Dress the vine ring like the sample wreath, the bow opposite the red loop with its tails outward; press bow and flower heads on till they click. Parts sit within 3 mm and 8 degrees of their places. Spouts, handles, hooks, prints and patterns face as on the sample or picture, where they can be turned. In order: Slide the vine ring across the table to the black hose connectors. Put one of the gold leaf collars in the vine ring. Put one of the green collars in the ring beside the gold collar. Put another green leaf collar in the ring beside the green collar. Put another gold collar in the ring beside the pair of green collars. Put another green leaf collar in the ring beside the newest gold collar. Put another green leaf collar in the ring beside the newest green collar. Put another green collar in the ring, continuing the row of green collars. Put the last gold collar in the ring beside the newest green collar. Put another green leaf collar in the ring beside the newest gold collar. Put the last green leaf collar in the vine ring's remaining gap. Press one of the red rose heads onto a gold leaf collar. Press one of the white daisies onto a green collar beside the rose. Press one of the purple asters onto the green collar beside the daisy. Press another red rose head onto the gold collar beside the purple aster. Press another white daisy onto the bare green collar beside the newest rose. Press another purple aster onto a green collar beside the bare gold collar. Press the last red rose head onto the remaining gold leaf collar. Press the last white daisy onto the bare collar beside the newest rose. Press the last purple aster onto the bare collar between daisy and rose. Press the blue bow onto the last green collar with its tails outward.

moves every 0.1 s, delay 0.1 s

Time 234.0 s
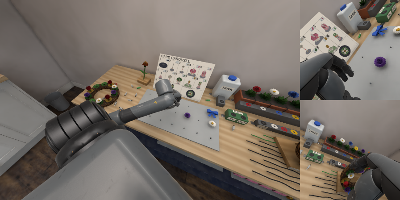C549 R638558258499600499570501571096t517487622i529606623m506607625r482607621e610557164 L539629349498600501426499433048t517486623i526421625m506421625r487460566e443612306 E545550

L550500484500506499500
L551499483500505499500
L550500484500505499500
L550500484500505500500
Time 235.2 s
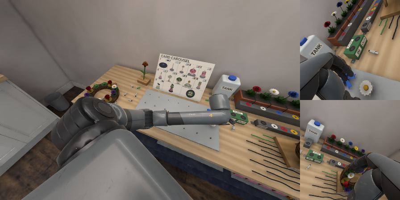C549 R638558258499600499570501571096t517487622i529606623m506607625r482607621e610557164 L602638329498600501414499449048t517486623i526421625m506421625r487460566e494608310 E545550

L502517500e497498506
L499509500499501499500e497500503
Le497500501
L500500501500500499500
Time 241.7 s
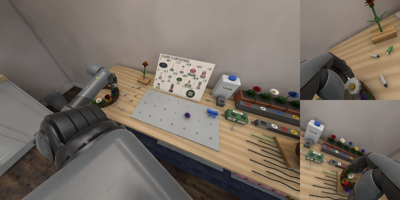C549 R638558258499600499570501571096t517487622i529606623m506607625r482607621e611557164 L423629398499600499498499400035t518478623i526426624m506428624r486457556e407594288 E545550

L451500520500493500500t501484497m500506499
L452499520500493500500e497488516
L451501519501493501500
L452503519501494501500
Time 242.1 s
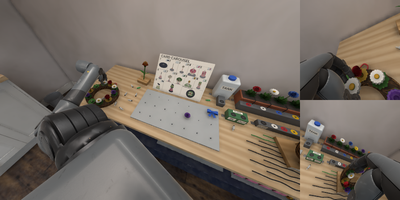C549 R638558258499600499570501571096t517487622i529606623m506607625r482607621e611557164 L404629405499600499507499400035t518478623i526426624m506427624r486457556e406591293 E545550

L453506518500494501500
L454509518500495500500
L463514516501496500500
L472518512501496501500
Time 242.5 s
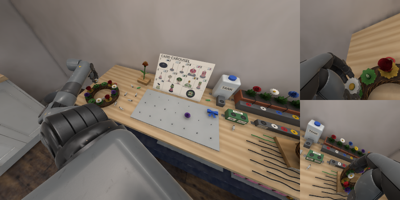C549 R638558258499600499570501571096t517487622i529606623m506607625r482607621e611557164 L383631413499600499516499401035t517478624i526426624m506427625r486457556e408586303 E545550

L483518507
L493514503500498501500
L499507501
hold
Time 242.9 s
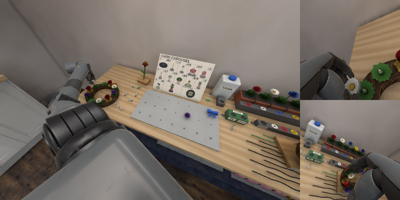C549 R638558258499600499570501571096t517487622i529606623m506607625r482607621e611557164 L375638417499600499520499402035t517478624i526426624m506427625r486457556e412584310 E545550

hold
L500500499
hold
L501501500
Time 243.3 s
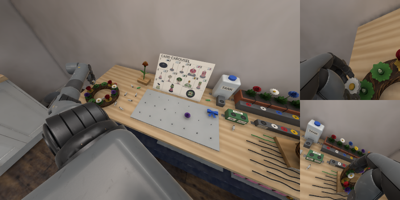C549 R638558258499600499570501571096t517487622i529606623m506607625r482607621e611557164 L375639417498600499520499402035t517478624i526426624m506427625r486457556e412584310 E545550

L504503501t500485496
L506506501499501500500
L505508500
L503509500
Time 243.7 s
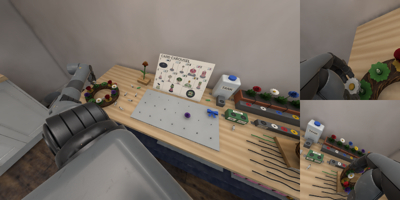C549 R638558258499600499570501571096t517487622i529606623m506607625r482607621e611557164 L376640417498600499520499402035t516478623i526426624m506427625r486457556e413585311 E545550

L501508500
L500505500
L500503499
hold
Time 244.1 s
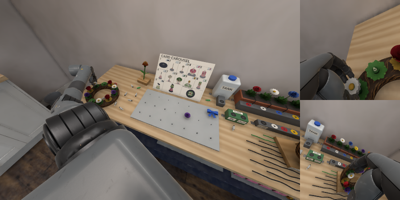C549 R638558258499600499570501571096t517487622i529606623m506607625r482607621e610557164 L377643417498600498519499402035t516478623i526426624m506427625r486457556e413586311 E545550

hold
L500504500t503482496i499510499m500509498r500500501
L501506500t504474493i499514498m500513496
L500508499t504473492i499515497
